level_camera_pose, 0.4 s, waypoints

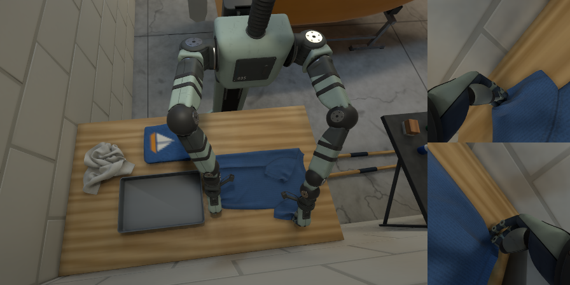R 42 970 60, 1 100 -1, 11 -1 -99, 0, tips 15 39 101, 24 45 105, 3 44 104, -10 41 102. L 389 969 7, -1 100 -1, -11 1 99, 0, tips 11 -44 103, 18 -41 105, 2 -37 105, -10 -38 102. Base. Camera 982, 3 94 35, 100 -3 0
R511742265501600499511499401000t500500500i500500500m500500500r500500500 L597742252499600499489501599000t500500500i500500500m500500500r500500500 B500500500

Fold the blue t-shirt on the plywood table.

R511743265501600499511499401000t501521489i492485493m501494497r500501500 L597738251499600500489500599000t506473484i498518491m502508495r500499500
